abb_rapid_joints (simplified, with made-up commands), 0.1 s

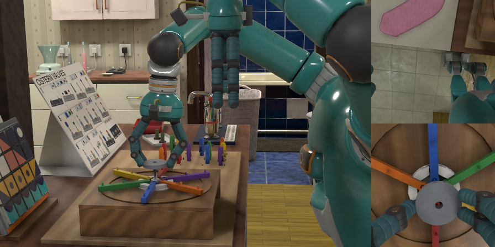R joints 146 42 -99 93 118 -76 79, 484 14 134, 9 1 -100, 99 -7 9, 44, tips 0 -27 146, 12 35 147, -12 34 147. L joints 169 94 -97 108 -48 116 -35, 345 296 324, 0 0 -100, 0 -100 0, 126, tips 0 75 145, 12 -74 147, -12 -74 147. Torso joints 392. Base. Camera 353 1223 466, 6 -98 -20, -100 -6 -2
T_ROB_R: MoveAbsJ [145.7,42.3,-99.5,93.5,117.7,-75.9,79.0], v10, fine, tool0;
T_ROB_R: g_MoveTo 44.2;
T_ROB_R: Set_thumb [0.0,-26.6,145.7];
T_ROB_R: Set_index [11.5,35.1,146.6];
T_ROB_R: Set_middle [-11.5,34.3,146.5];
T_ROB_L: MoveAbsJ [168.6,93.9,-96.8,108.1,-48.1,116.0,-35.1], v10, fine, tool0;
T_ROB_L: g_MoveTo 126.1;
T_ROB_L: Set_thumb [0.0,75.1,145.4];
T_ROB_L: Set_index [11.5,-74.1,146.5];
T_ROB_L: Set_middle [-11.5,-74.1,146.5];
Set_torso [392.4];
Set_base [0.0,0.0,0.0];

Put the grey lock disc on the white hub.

T_ROB_R: MoveAbsJ [145.3,42.3,-99.6,93.9,117.0,-75.1,79.4], v50, fine, tool0;
T_ROB_R: g_MoveTo 29.8;
T_ROB_R: Set_thumb [0.0,-20.1,144.1];
T_ROB_R: Set_index [11.5,27.7,145.6];
T_ROB_R: Set_middle [-11.5,28.9,145.8];
T_ROB_L: MoveAbsJ [168.5,94.0,-96.8,108.1,-48.1,116.0,-35.1], v10, fine, tool0;
